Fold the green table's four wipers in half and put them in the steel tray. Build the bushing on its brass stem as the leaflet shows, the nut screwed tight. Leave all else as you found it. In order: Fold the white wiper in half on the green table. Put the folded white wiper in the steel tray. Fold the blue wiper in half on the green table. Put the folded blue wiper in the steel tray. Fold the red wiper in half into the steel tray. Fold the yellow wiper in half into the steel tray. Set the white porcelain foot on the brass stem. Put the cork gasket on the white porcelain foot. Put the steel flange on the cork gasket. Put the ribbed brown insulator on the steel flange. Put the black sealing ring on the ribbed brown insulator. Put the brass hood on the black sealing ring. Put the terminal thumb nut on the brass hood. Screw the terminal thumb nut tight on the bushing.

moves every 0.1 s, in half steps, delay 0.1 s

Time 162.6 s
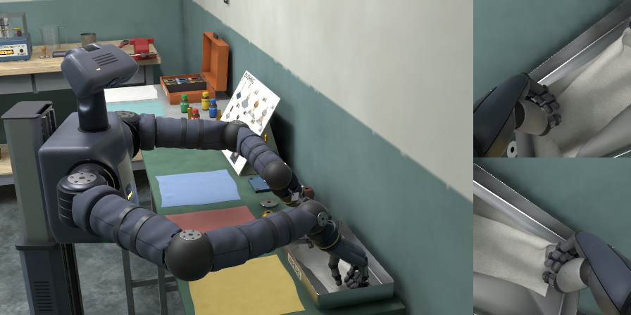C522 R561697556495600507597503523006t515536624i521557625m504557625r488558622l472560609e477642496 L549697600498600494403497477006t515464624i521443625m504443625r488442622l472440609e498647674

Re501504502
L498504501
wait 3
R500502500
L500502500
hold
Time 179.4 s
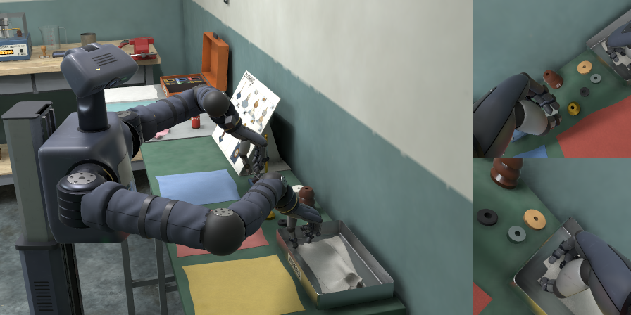C522 R542700608500600500587500549012t515528625i515565626m506544574r490540566l478539560e491643520 L510664651498600494402497478006t515464624i521443625m504443625r488442622l472440609e471633726

R498504501t502524491i504476490m500500497r500500497l501500498
Rt505536482i507466481l501500497
R500502500t505533482i507469481m500500497r500500497
Rm500500497r500500497l501500497
Rm500500497
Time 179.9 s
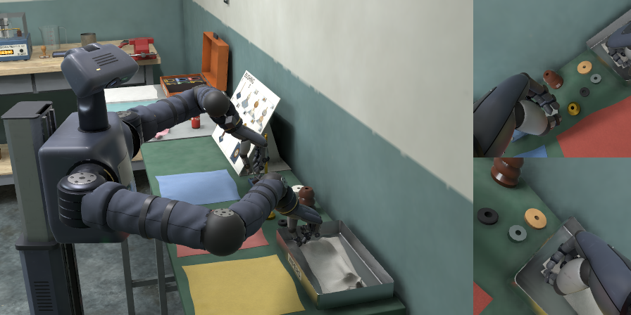C522 R542700608500600500587500549000t516539622i517553622m506544571r491540563l479539557e491643521 L510664651498600494402497478006t515464624i521443625m504443625r488442622l472440609e471633726

R500502500t504529485i506472484m500500497r500500497l500500498
Rt503525489i505476488m500500497r500500497l500500498
Rt502520492i504480491m500500497l500500498
Rt502516495i503485494m500500497r499501497l500501498
Rt501511497i502489497m500500497l500501498
Rt500507498i501493498m500500497
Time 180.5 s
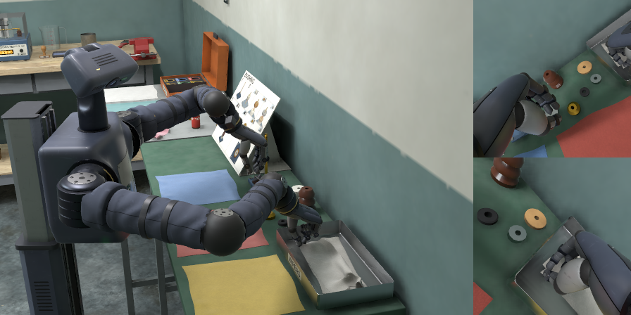C522 R542700608500600500587500549000t516539623i517553624m507544566r491540559l479539553e491643521 L510664651498600494402497478006t515464624i521443625m504443625r488442622l472440609e471633726

Rt499504499i499496499r500501499l500501499
R499502498t499503499i499498499m500501499r500502499
R499498498t499502500i499499500m500500501r500502500l500501501
R499496498t500501500i499500500m500500503r500501502l500500502
R500494500t499500500m500499504r500499503l501499503
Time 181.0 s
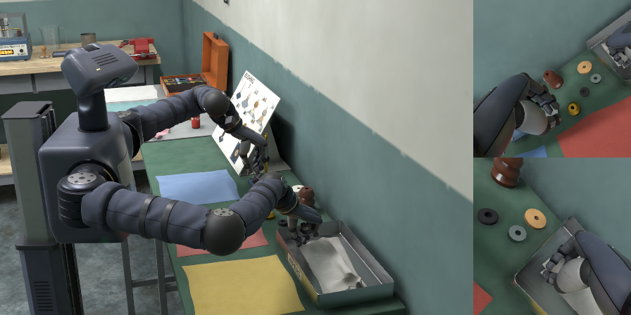C522 R541700608500600500587500549000t515538624i516554624m507544564r490542557l478541552e491643520 L510664651498600494402497478006t515464624i521443625m504443625r488442622l472440609e471633726

Rm500500504r500499504l501499503
Ri500501500m500500504r500499503l501499503
Rt500499500m500500503r500500503
Ri500501501m500500503l500500502
R499498498r500500502
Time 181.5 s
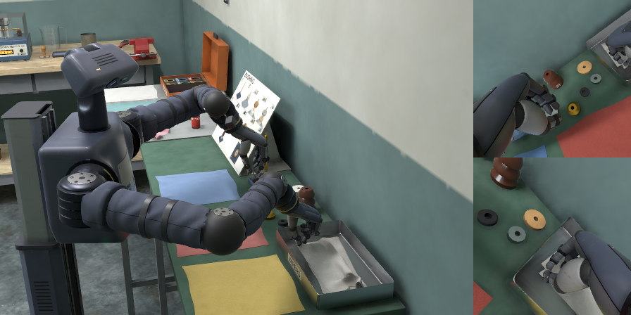C522 R542699608500600500587500549000t515537624i516555625m507544570r490541562l479540556e491643520 L510664651498600494402497478006t515464624i521443625m504443625r488442622l472440609e471633726

R499496498499500498500t500497501i499504501m500500502l500500501
R500494500t500492501i499508500m500500503r500500502l500500502
Rt500490501i499511500r500500502
R500498500t500492500i499509500
Rr500499501l500499501
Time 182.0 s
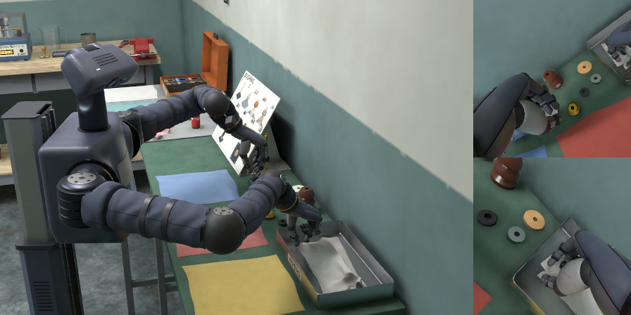C522 R541698608500600500587500549010t515529625i515564625m507544574r490541565l479540559e491642520 L510664651498600494402497478006t515464624i521443625m504443625r488442622l472440609e471633726

Rr500499501
hold
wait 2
R500488500
R500476500
R500462500500502500500
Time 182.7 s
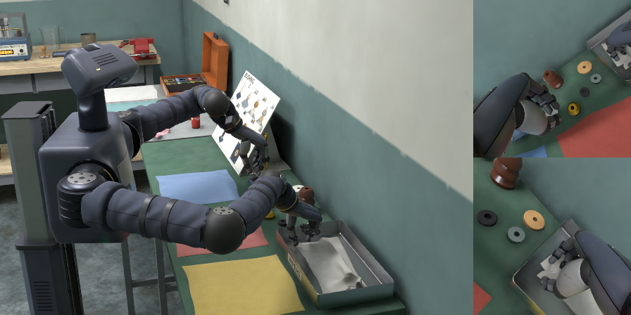C522 R541697608500600500587500549014t515527624i515567626m507544574r490540566l478539560e491642520 L510664651498600494402497478006t515464624i521443625m504443625r488442622l472440609e471633726

R498454501500504500500
R497448500501506502500
R496448498501508502500e499468498
R488448494503512500500e498468497
R477448489502514499500e493470487
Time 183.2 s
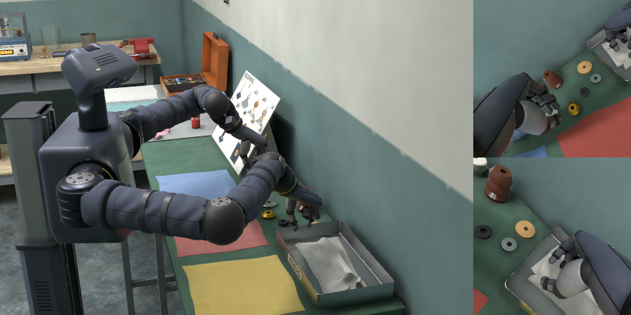C522 R541685608500600500589500545014t515527624i515567626m507544574r490540566l478539560e491635520 L510664651498600494402497478006t515464624i521443625m504443625r488442622l472440609e471633726

R468452483503514500500e491472484
R462456478503516500500
R459460477504518499500
R458466479506518501500
R464474481504514502500
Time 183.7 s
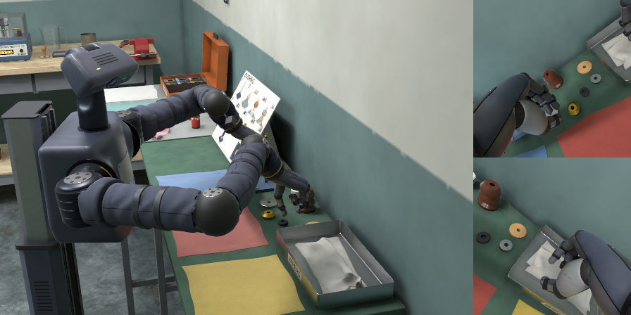C522 R533673603501600504595498531014t515527624i515567626m507544574r490540566l478539560e489628515 L510664651498600494402497478006t515464624i521443625m504443625r488442622l472440609e471633726

R475482486501510502500
R487492492
R496498498500502500500
hold
hold
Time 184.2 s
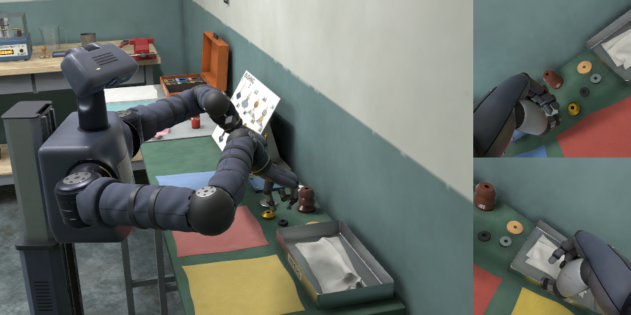C522 R527669600501600506597498523014t515527624i515567626m507544574r490540566l478539560e487626512 L510664651498600494402497478006t515464624i521443625m504443625r488442622l472440609e471633726

Li500499500
Lt500505501i500492502m500503498r500501499
Lt500519503i499477504m501513485r501510491l502505498
Lt500536501i496462501m502517466r502520473l507517486
Lt500541498i495461497m502510457r502517458l508523468
Lt501532496i496473495m501501465r501506458l505517459
Lr500499474l500505467
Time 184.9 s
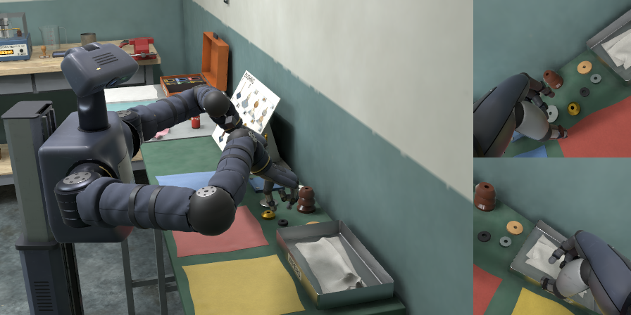C522 R527669600501600506597498523014t515527624i515567626m507544574r490540566l478539560e487626512 L510664651498600494402497478047t515495626i517407627m506460592r490461595l479457595e471633726

Lr500497489l500499484
Lr500500495l499497493
Lr500499497l500499497 B500500501
Lr500500498 B499500507
Lr500500499 B496500519
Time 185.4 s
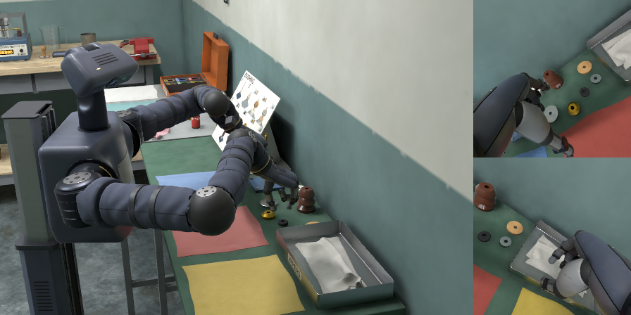C522 R527669600501600506597498523014t515527624i515567626m507544574r490540566l478539560e487626512 L510664651498600494403497478072t515513623i516395624m506457574r490460567l478461561e471633726

B493500532
R496498505 B491500544
L496498505 B488499555
L498500504500498500500 B486499564
R498498501 B485499570
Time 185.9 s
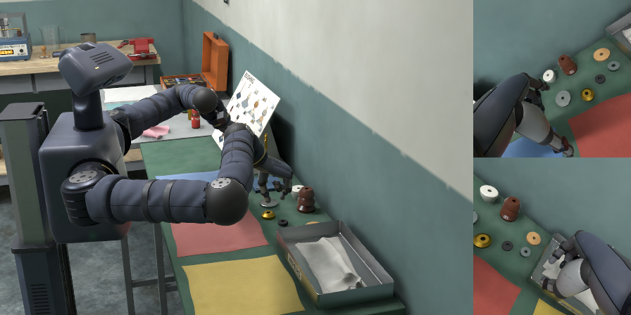C522 R523669617500600506593498536014t515527624i515567626m507544574r490540566l478539560e494626524 L500664665499600494406497466072t516513623i516395624m506457574r490460566l478461560e451633734

R498498501 B485499574
B484499576
B484499576
B484499573
L499498498 B485499568
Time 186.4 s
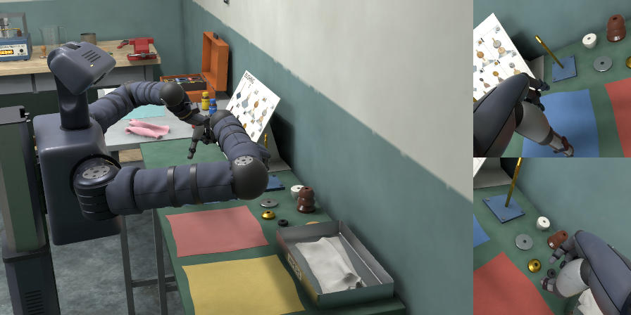C522 R507669650498600505580498560014t515527624i515567626m507544574r490540566l478539560e505626553 L472664690500600494420497441072t516513623i516395624m506457574r490460566l478461560e406633743

B487499561
B489499552
B491500540
L503500498 B494500527
R502500496 B497500515
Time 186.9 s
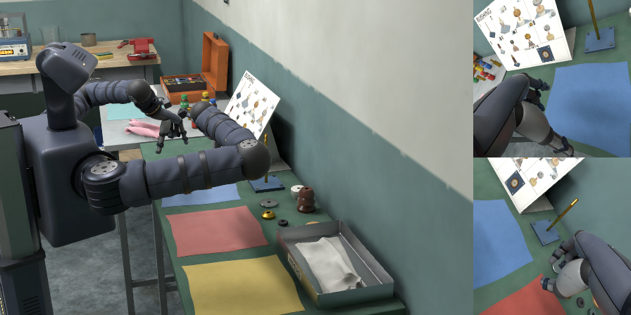C522 R488669672497600505566498575014t515527624i515567626m507544574r490540566l478539560e508626577 L446664703502600494434497425072t516513623i516395624m506457574r490460566l478461560e370633740

hold
R503502498 L504500499
hold
hold
hold
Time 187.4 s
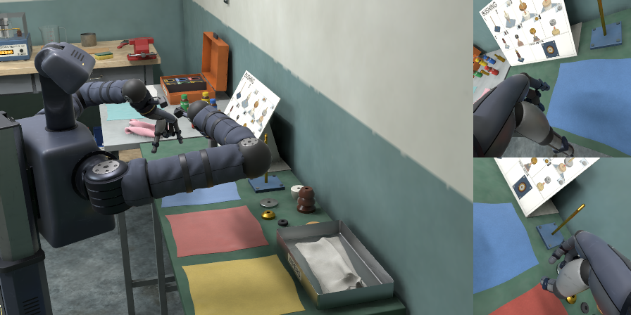C522 R486669674497600505564498577014t515527624i515567626m507544574r490540566l478539560e508627579 L443664704502600494436497423072t516513623i516395624m506457574r490460566l478461560e366633740

R496504501500504500500t500492500i500508500 L503506508500504500500t499492501i499508501
R492510503500510500500t500488500i500512500 L509512516500510500500t499488501i499512501
R485516506500516500500t500489500i500511500 L513520525502516499500t500488501i500512501
R480520510500522500500 L516524533502522499500t500487500i500507499
R475522510497526500500 L518530539502526499500t500487500i500509499
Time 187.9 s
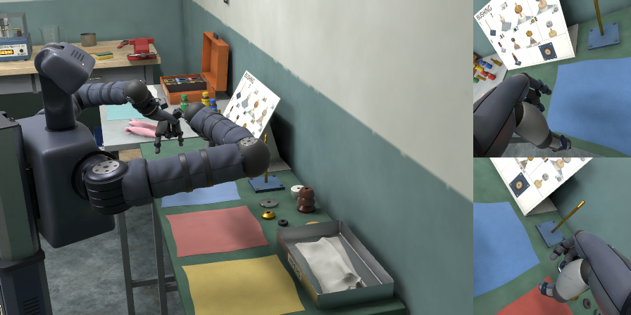C522 R485671674497600505569498572029t515517624i515577626m507544574r490540566l478539560e507627582 L445666707502600495431497428055t515502624i515407626m506457574r490460566l478461560e364635740

R475526510497528500500 L520532542500526497500t500487500i500511500
R475528510500528500500 L521534544500528497500t500495500i500505500l500500499
R475528510500528500500 L521534544502528499500t501481498i501519498m500500498r500500498l501499498
R475526510498528501500 L521532544502528499500t500498500i500503500m501500500r500500499l501500500
R475526510497528500500e478502552 L521532544500528497500t501482497i502520497m500500498r500500498l501500499
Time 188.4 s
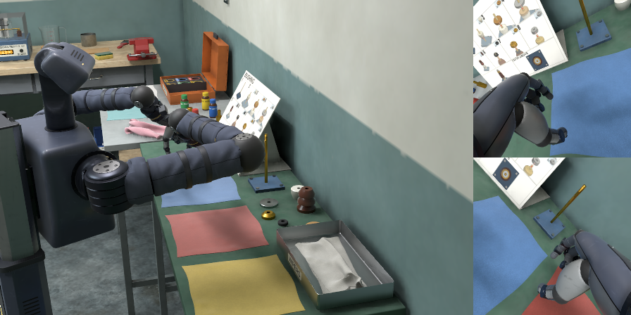C522 R478678677498600505585499553032t515515624i515579626m507544574r490540566l478539560e504629594 L450675718501600495415498447033t515486624i515420625m506457574r490460566l478461559e356640740

R474526509497528500500 L521534544500528497500t500506501i500494501m500500501r500500501l500500501
R475524510500528500500 L521534544503528498500
R477526509500526500500 L521530539503526498500i499489501
R480522510500522500500e478500538 L519526533502522499500
R483516507498518501500e480488531 L514520527500516497500e503502500
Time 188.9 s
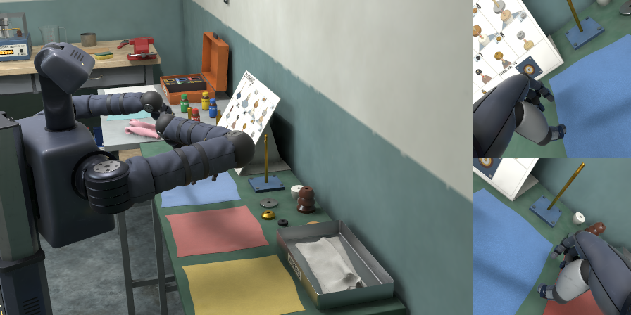C522 R472684679499600504595499531032t515515624i515579626m507544574r490540566l478539560e498632607 L456683729501600496405500469028t515483624i516423625m506457574r490460566l479461560e354644739

R488510504497512500500e483488524 L508514519500512497500
R493506500500506500500e493492510 L503506510
Re498496501 L501504502500502500500
R502500499500500500500
hold
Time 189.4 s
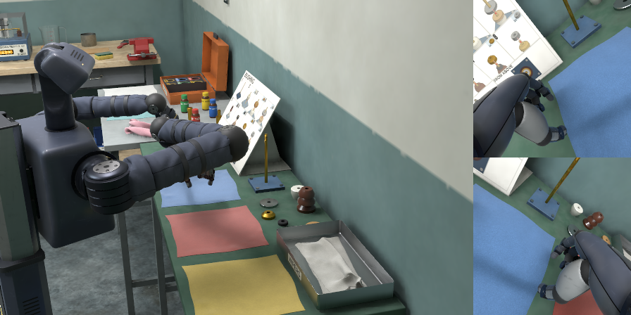C522 R469687681500600504598500520032t515515624i515579626m507544574r490540566l478539560e495630612 L458688734501600497402501480031t515485625i515421625m506457574r490460566l479461560e354644739

hold
R498504501 L499504498
R500508500 L499508498
R499514498 L499514498
R499520498 L500520497
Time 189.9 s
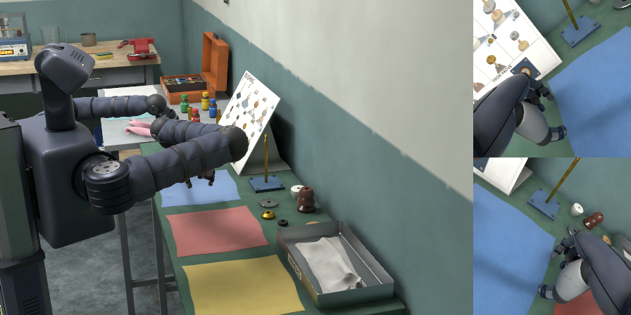C522 R469688681500600503598499520032t515515624i515579626m507544574r490540566l478539560e495630612 L458688734501600497402501480031t515485625i515421625m506457574r490460566l479461560e354645739

R499524498 L500524497
R502524499 L500524497
R502526499 L500524497501502502500
R500526500 L500524497
R499524498 L502524499500500500500
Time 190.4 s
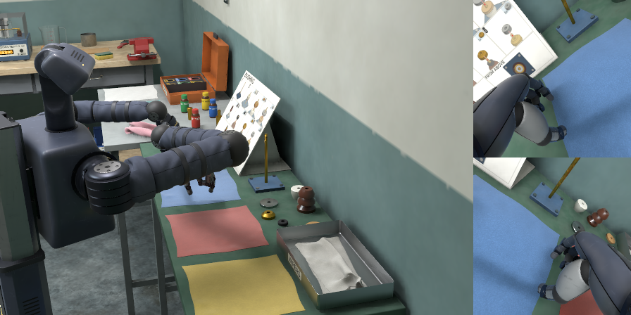C522 R469694681500600503598499520032t515515624i515579626m507544574r490540566l478539560e495634612 L458694734501600497402500481031t515485625i515421625m506457574r490460566l479461560e354647739

R500520497 L500522500
R500516497 L499516498
R500512500 L500510497
L500506497
hold
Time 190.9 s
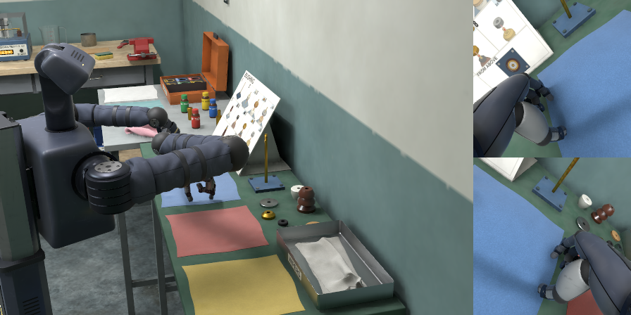C522 R469700680500600503598500520032t515515624i515579626m507544574r490540566l478539560e495637613 L458699733501600497402500481031t515485625i515421625m506457574r490460566l479461560e354649739

hold
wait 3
R500500497
hold
hold
hold
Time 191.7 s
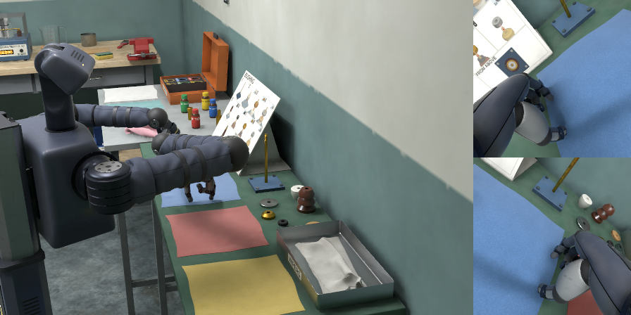C522 R469700680500600504598499520032t515515624i515579626m507544574r490540566l478539560e495637613 L458700733501600497402500481031t515485625i515421625m506457574r490460566l479461560e354649739

L500502500
R500502500 L500504500
L500504500
R500502500 L500504500
R500502500 L500506500
hold
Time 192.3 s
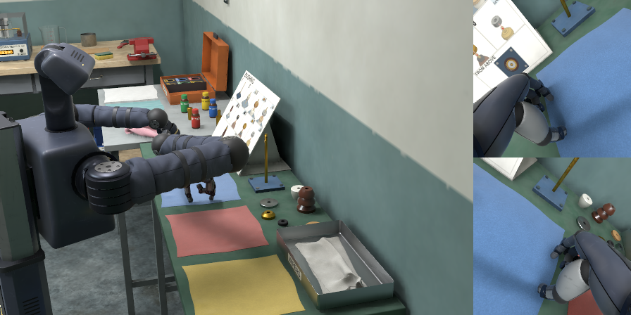C522 R469700680500600504598499520032t515515624i515579626m507544574r490540566l478539560e495637613 L458700733501600497402500481032t515485625i515421625m506457574r490460566l479461560e354649739

R500504500 L500508500
hold
L499506498
R501502502
R501504502
Lt500501500i500499501
hold
L500508500
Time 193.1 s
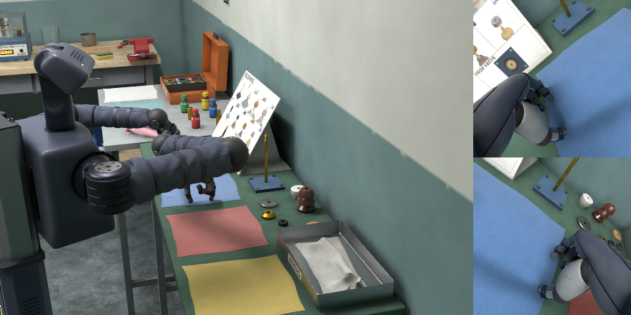C522 R469701680500600504598500520032t514515624i515579626m507544574r490540566l478539560e495638613 L459700733501600497402500480032t515485624i515421626m506457574r490460566l479461560e355649739

Rt501500500 Li500499500
hold
Rt501499500
hold
hold
R500504500 Li500498500
R500506500499500498500
Rt501499501
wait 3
Rt501499500 Li500498500
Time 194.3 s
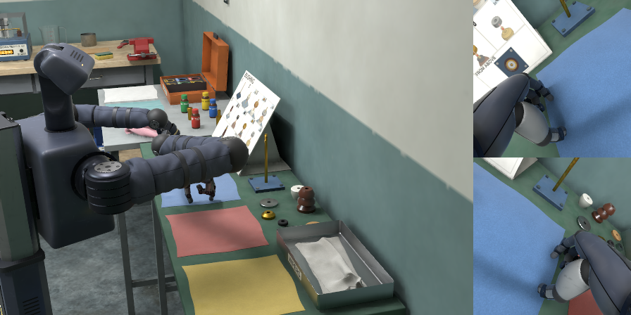C522 R469701680500600503598499520032t515515625i515579626m507544574r490540566l478539560e495638613 L459700733501600497402501480032t515486624i515421625m506457574r490460566l479461560e354649739

R501506502
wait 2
Rt501504500i500496500 Lt500496500i500503500
Rt500512500i500488500 Lt500488500i500512500
R500504500i500488500 L498506501
Rt500509500i500487500 Lt500499500i500513500
Rt501519496i502484496m500500499r500500499l501500499 L501508502500500500500t501492498i501510498
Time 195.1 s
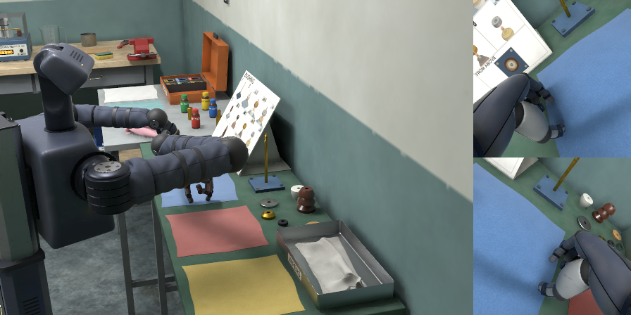C522 R469700680500600503598500520023t515519625i515569626m507544574r490540566l478539560e495638613 L458700733501600497402501481021t515478625i515428626m506457574r490460566l479461560e354649739

Rt503536488i505469487m500500497r500500497l501500497 Lt502475493i504526492m500500498r500500497l500500498
Rt506548479i508462478 Lt504459484i507539482m500500497
Rt505534483i506472483m500500497r500500497l501500497 L499508498t505458482i507535481m500500497r500500497l501500497
Rt504525487i503480488m500500497r500500497l501501497 L500504500t504470485i505524486m500500497r500500497l501499497
R500502500t507521491i503484492m500500497 Lt504470485m500500497r500500497
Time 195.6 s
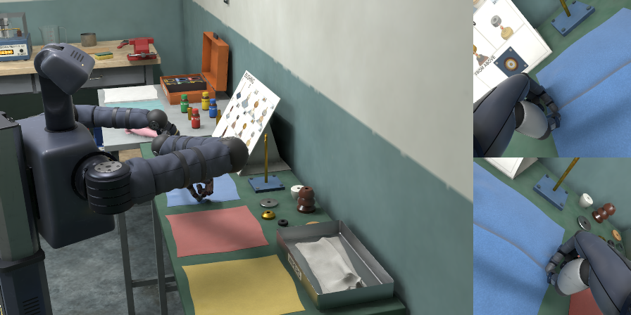C522 R469701680500600503598499520000t511542619i519545618m507544570r490540562l479539556e495638613 L458701733501600497402501481000t516463621i517448620m506457571r490460563l479461557e354649739

R500504500t507516494i502489495m500500497r500500497l500500498 Lt504470484i505524486m500500497r500500497l501500498
Rt505489505i497518507m499500505r500500502l500500502 Lt504474488i504521489m500500497r500500497l500500498
R501502502l500499502 Lt503481492i503516493m500500497l500500498
Rt506488504m500500502 L501500502t503486495i502510496m500500497r500499497l500500498
R498504501t505488503i498510502m500500502r500500502l500500502 Lt504485495i502512495m500500497l500499498
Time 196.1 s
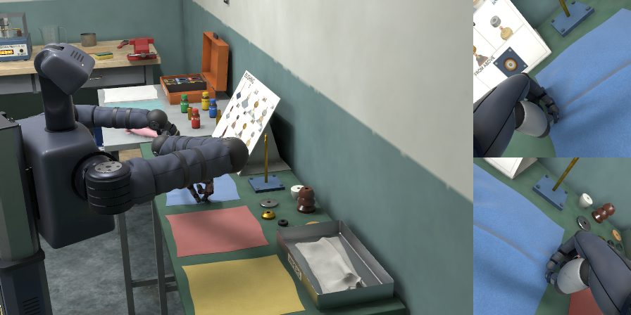C522 R469701680501600503598499520000t513538623i517556624m506544573r491540562l479539556e495638613 L458701733501600497402501481000t514458621i518451621m506456566r490460559l479460554e354649739

Rt504489502i498509501r500500502l500500502 L501498502r500499498l500499498
Rt504489502i498510501 Li500514494m500499498r500499499
Rt504489502i498510502r500500502l500500502 Lt504483493r500499499l500499499
Rt503489502i498510502 Lt504486495i502512495
Rt503489502i498511502 Lt502510503i497486503m500501508r500501507l501502506
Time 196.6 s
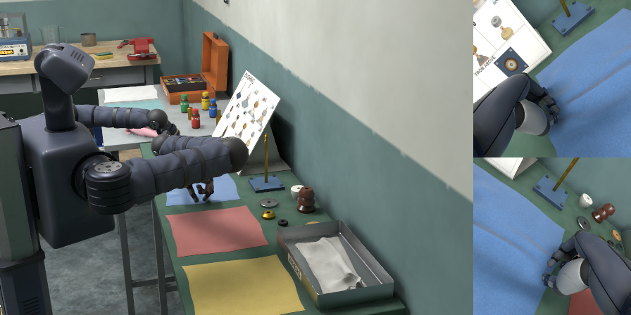C522 R469701680501600503598499520004t516533623i516559624m506544574r491540565l479539559e495638613 L458701733501600497402501481000t513459622i519451623m506456563r490458557l478459551e354649739

Ri498511502 Li496486503
Rt501490502 Lt501510502
R503504500i498512503 Lt500507501i497493501m500500505
R501502502 L500500500t500505500m500500502r500500502l500500502
R501500502i498512503 L501496502i498496501m500500502
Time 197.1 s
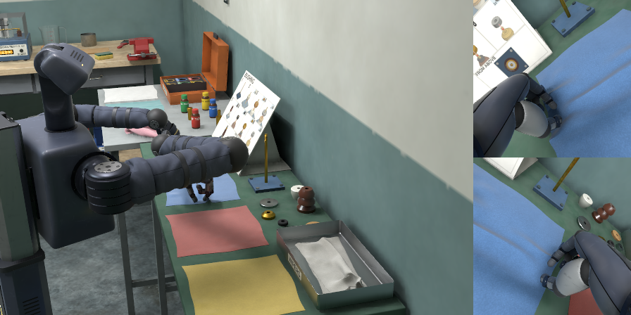C522 R469701680500600503598499520009t517529624i516561625m506544574r491540566l479539559e495638613 L458700733501600497402501481004t515467624i516439625m506457573r490459564l479461557e354649739

R503498500t499495502i498511502 L501494502m500500501r500500502l500500502
R503496500t498498501 L501494502t500499500i500499500
Rt498505500 Li500501499
Rt499508499i500501500 Li500502499
Rt499507498i501494499 Li500501500
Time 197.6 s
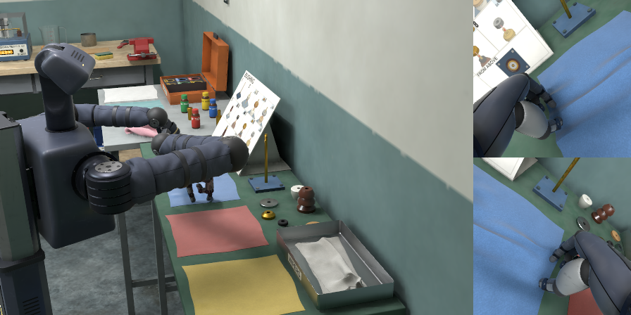C522 R469700680500600503598499520018t516525626i514572627m506544574r491540566l479539559e495637613 L458699733501600497402501481007t515469624i515437625m507457574r490459566l479461560e354649739

R500500500501500502500i501492498
Rt500502499i501493498
hold
Ri500498500
hold
L500502497
hold
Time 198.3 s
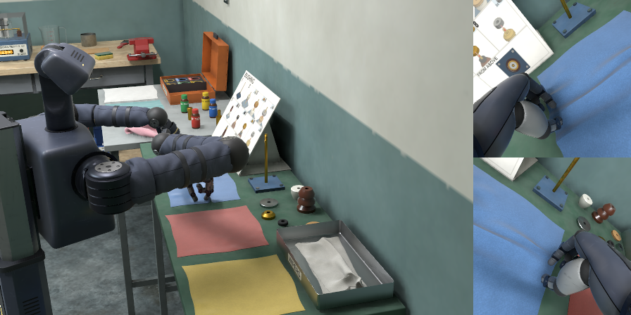C522 R469700680500600504598500520008t515531624i515563626m506544574r491540566l479539559e495637613 L458699733501600497402501481007t515469624i515437626m507457574r490459566l479461560e354649739

hold
hold
R500498500t500493500i500508500 L500498500t500508500i500492500
R500496500t500484500i500516500 L500496500t500516500i500484500
R502492499t500484500i500517500 L500494500498500501500t500517500i500484500
R500490497 L498494501
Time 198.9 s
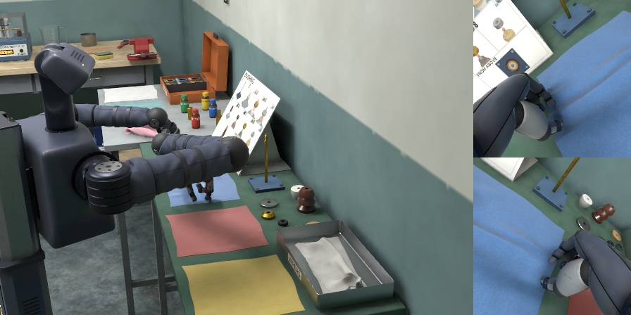C522 R469700680500600504598500520017t515525625i515569626m506544574r491540566l479539559e495637613 L459699733501600497402501481017t515475624i515430626m507457574r490459566l479461560e354649739

R500490500t500495500 L501492502
R500490500 L501490502
R502488499498500501500 L501490502
R502488499 L501490502
R503490500 L503490500500500503500
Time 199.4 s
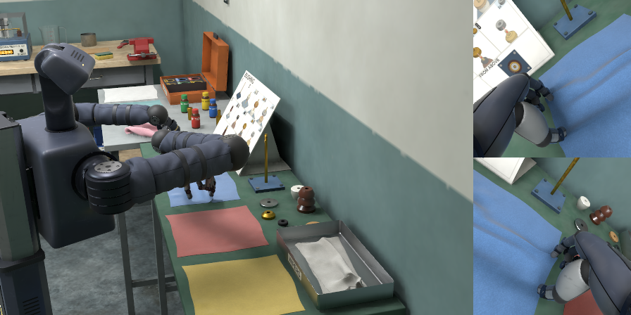C522 R469697680499600503598500520034t515513625i515581626m506544574r491540566l479539559e495636612 L459697733501600496402500481033t515487624i515420626m506457574r490459566l479461560e354648739

R503490500 L503490500
R506490501501500502500 L504488499
R504488499 L504488499
R504488499 L504488499
R506490501 L503488500
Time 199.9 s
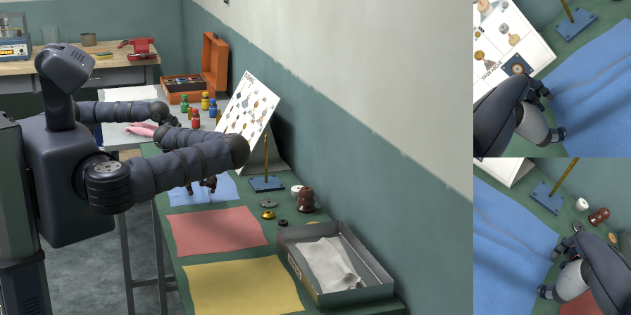C522 R470694680498600503598501520034t515513625i515581626m506544574r491540566l479539559e496635611 L459694734500600496402499481033t515487624i515420626m506457574r490459566l479461560e356647739

R504490502498500501500 L506488501
R504490502 L506490501
L504492499
R503496500 L503494500
hold
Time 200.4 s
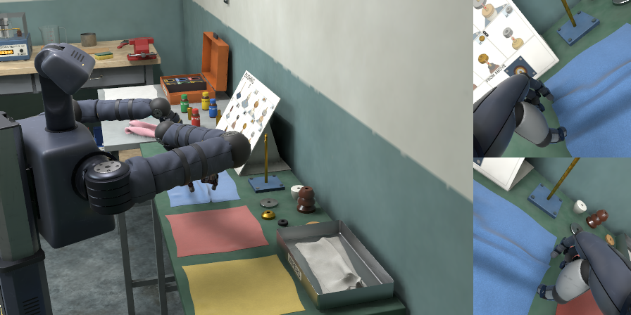C522 R471691681498600503598502520034t515513625i515581626m506544574r491540566l479539559e496633611 L461691734500600496402499481033t515487624i515420626m506457574r490459566l479461560e357647739

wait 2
Li500498500m500500501
Lt500506501i502492501m499499512
Lt500515501i505483501m498485535
Lt500521500i506481500m499463547
Lt500519498i506483498m501442538
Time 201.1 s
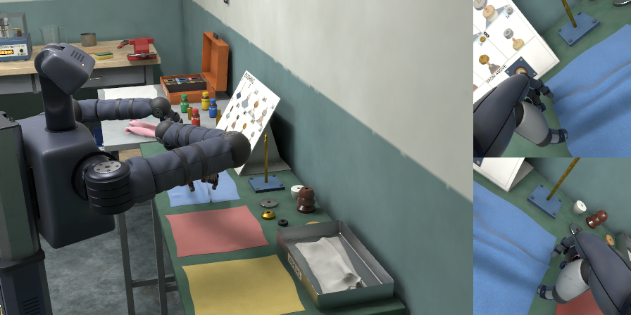C522 R471691681498600503598501520034t515513625i515581626m506544574r491540566l479539559e496633611 L461691734500600496402499481044t515493625i517412627m506456588r490459566l479461560e357647739

Li504490498m501457519
Lm501472502
Lm500488499
hold
Rt500499500i500501500m500500501
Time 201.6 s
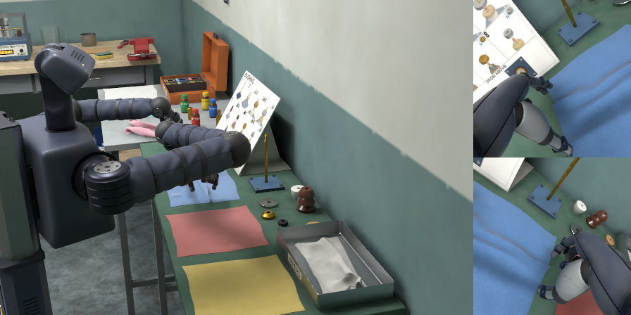C522 R471691681498600503598501520034t515513625i515581626m506544574r491540566l479539559e496633611 L461691734500600496402499481096t515512623i523394624m506397626r490459566l479461560e357647739

Rt500494501i501508501m500501512
Rt500485501i504516501m499511533
Rt500479499i506519500m499541547
Rt500481498i506517498m500555539
Ri505510497m501550518
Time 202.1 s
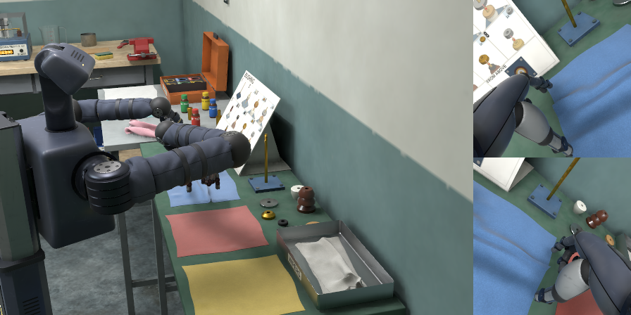C522 R471691681498600503598501520061t515500626i519596627m505554607r491540566l479539559e496633611 L461691734500600496402499481096t515512623i523394624m506394626r490459566l479461560e357647739

Rm501528502
Rm501512499
hold
Rt500499500
hold
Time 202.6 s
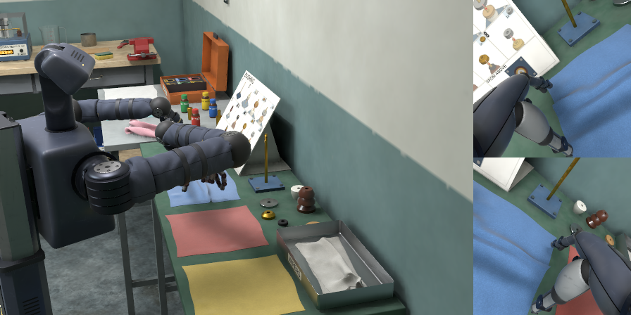C522 R471691681498600503598501520096t515488623i523602626m506606625r491540566l479539559e496633611 L461691734500600496402499481096t515512623i523394624m506394626r490459566l479461560e357647739

hold
R497500500t500511502i500497500m500494500 L496500498t500495501i500510501m500505499
R493500500502500499500t500513502i500490500m500488500 L492502496t500489501i500516501m500512499
R487502499502500496500t500514501 L489502495500498497500t500485501i500514501m500511500
R484506499501500494500t500509500m500488500 L487504495501498494500t500487500i500512500m500513500
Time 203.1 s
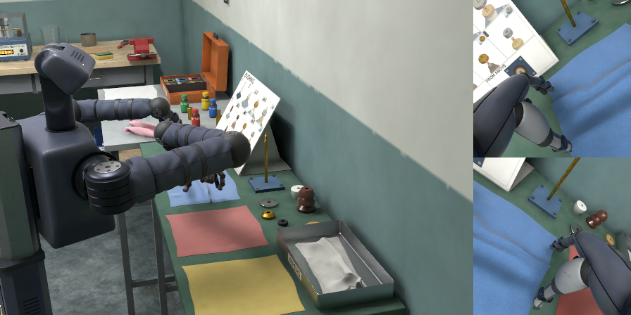C522 R471691681499600503598501520085t515497625i523594627m506598625r491540566l479539559e496633611 L460691733500600496402499480085t515504624i523407625m506402625r490459566l479461560e357647739

R484508499501500494500i501494499m500488500 L485506493501500494500t500489500i500505500m500511500
R484508499i501497500m500495500 L485508493502500496500t500494500i500504500m500505500
R487508499502500496500t500501498i500496500m500495500 L487510495502500496500i500502500m501504500
R489510498502500496500t500497500i500501500m500499500e493500510 L489510495t501493500i500504500l500500499
R489512498500500497500t500509500i499494500m500492499r499501499l500500499e493500510 L490510497500500497500t500499500i500501500l501500500
